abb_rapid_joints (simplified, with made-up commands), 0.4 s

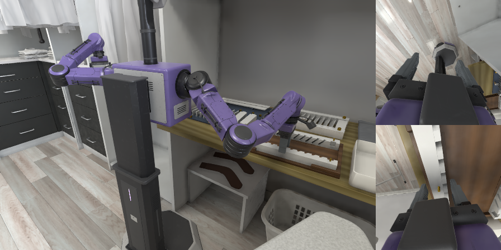R joints 131 133 59 116 -68 -129 -54, 262 -570 56, 0 -1 -100, 100 -3 0, 58. L joints 89 141 122 125 -5 -154 104, 147 535 290, 0 0 -100, 77 -64 0, 94. Torso joints 806. Base. Camera -644 -688 528, 75 53 -40, 57 -82 -2
T_ROB_R: MoveAbsJ [131.0,133.0,59.1,116.4,-67.8,-128.6,-54.3], v10, fine, tool0;
T_ROB_R: g_MoveTo 58.2;
T_ROB_L: MoveAbsJ [89.4,141.2,121.6,124.9,-5.3,-153.8,103.8], v10, fine, tool0;
T_ROB_L: g_MoveTo 94.0;
Set_torso [805.6];
Set_base [0.0,0.0,0.0];

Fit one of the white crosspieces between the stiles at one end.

T_ROB_R: MoveAbsJ [125.4,118.0,60.4,121.1,-58.7,-124.9,-21.6], v200, fine, tool0;
T_ROB_L: MoveAbsJ [89.4,141.1,121.5,125.0,-5.4,-153.8,103.9], v10, fine, tool0;
